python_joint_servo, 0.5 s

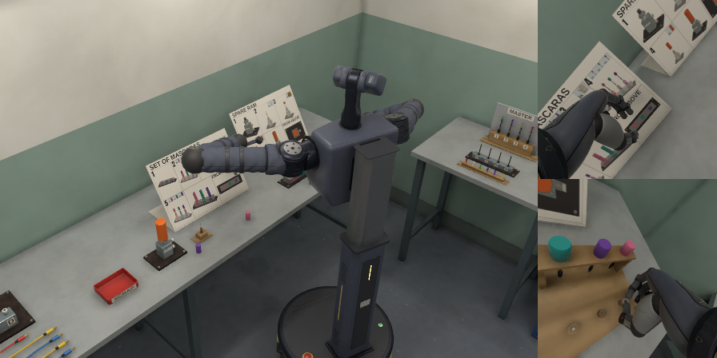R joints 70 55 -103 90 38 -57 92, 573 -363 21, -4 2 -100, 86 -52 -5, 1, tips 17 33 107, 19 56 108, 7 43 69, -9 40 61, -21 40 56. L joints 103 72 -122 129 43 -56 74, 468 280 170, 0 -1 -100, -100 0 0, 31, tips 15 -24 125, 24 -70 125, 7 -70 125, -10 -41 66, -22 -39 60. Torso joints 725. Base. Camera -1287 996 1494, 72 -36 -59, -45 -89 0
right.servo_j([1.230, 0.953, -1.792, 1.567, 0.656, -0.989, 1.600])
right.gripper.move(0.001)
right.move_thumb(0.017, 0.033, 0.107)
right.move_index(0.019, 0.056, 0.108)
right.move_middle(0.007, 0.043, 0.069)
right.move_ring(-0.009, 0.040, 0.061)
right.move_little(-0.021, 0.040, 0.056)
left.servo_j([1.805, 1.254, -2.135, 2.249, 0.758, -0.981, 1.300])
left.gripper.move(0.031)
left.move_thumb(0.015, -0.024, 0.125)
left.move_index(0.024, -0.070, 0.125)
left.move_middle(0.007, -0.070, 0.125)
left.move_ring(-0.010, -0.041, 0.066)
left.move_little(-0.022, -0.039, 0.060)
torso.move(0.725)
base.move(0.000, 0.000, 0.000)

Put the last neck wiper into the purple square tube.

right.servo_j([1.368, 0.953, -1.782, 1.712, 0.744, -1.220, 1.555])
right.gripper.move(0.000)
right.move_thumb(0.017, 0.036, 0.105)
right.move_index(0.019, 0.053, 0.106)
right.move_middle(0.007, 0.044, 0.067)
right.move_ring(-0.010, 0.041, 0.060)
right.move_little(-0.021, 0.040, 0.054)
left.servo_j([1.804, 1.254, -2.136, 2.247, 0.758, -0.978, 1.299])
left.move_thumb(0.014, -0.024, 0.125)
left.move_ring(-0.010, -0.040, 0.065)
left.move_little(-0.021, -0.039, 0.060)
